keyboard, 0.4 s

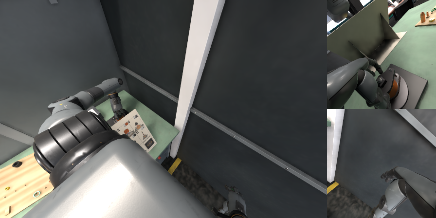R 308 711 -16, 0 100 1, 64 -1 77, 96, tips 17 -13 122, 29 106 123, 6 107 125, -18 107 121. L -333 662 471, -2 100 -2, -45 1 89, 36, tips 17 -11 115, 27 -83 117, 6 -45 64, -14 -43 56. Base. Head 40 52. Camera 1545, 0 78 62, 100 0 0

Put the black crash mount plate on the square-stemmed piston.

L> r11 x1 thumb 0 1 1 index 0 0 1
